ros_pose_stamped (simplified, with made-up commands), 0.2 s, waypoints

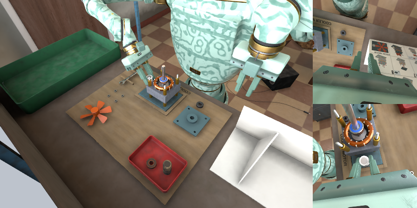R 396 -70 886, 0 58 -82, 100 1 0, 23. L 354 261 1010, 1 0 -100, -1 100 0, 21. Base. Camera 777 320 1375, -47 -44 -76, -66 75 -3
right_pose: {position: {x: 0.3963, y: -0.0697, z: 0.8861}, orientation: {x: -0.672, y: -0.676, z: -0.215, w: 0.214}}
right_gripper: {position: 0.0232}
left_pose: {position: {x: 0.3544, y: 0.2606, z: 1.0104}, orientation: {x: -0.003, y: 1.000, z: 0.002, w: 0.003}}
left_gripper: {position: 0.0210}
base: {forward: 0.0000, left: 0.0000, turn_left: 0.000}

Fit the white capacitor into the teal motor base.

right_pose: {position: {x: 0.3958, y: -0.0700, z: 0.8808}, orientation: {x: -0.675, y: -0.674, z: -0.214, w: 0.209}}
right_gripper: {position: 0.0007}
left_pose: {position: {x: 0.3545, y: 0.2607, z: 1.0104}, orientation: {x: -0.003, y: 1.000, z: 0.002, w: 0.003}}
